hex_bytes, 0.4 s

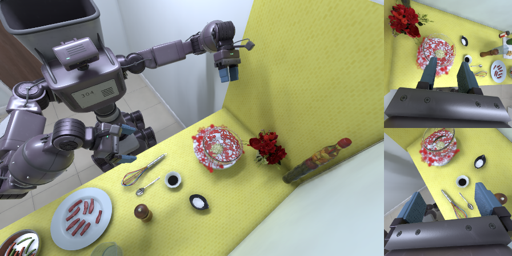R -180 518 283, 72 66 21, 19 10 -98, 94. L 176 446 558, 21 69 -69, -84 -23 -49, 41. Camera 893, 4 82 57, 100 -5 0

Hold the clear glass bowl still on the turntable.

8D2AAFCA546B65ABC2000798631B6CAC062650A90A
